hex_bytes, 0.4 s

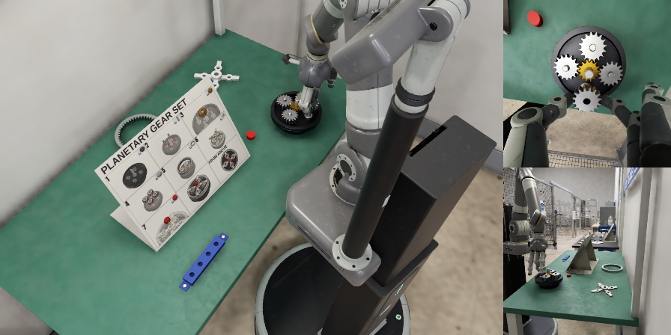R 180 1080 1025, 0 100 0, 44 0 90, 46, tips 0 -36 175, 30 106 172, 0 33 178, -30 99 175. Base. Camera 1199, 0 82 58, 100 1 0

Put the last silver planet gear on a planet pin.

80C7DE883800800800CBB800800800800800800800800800800800800800800800
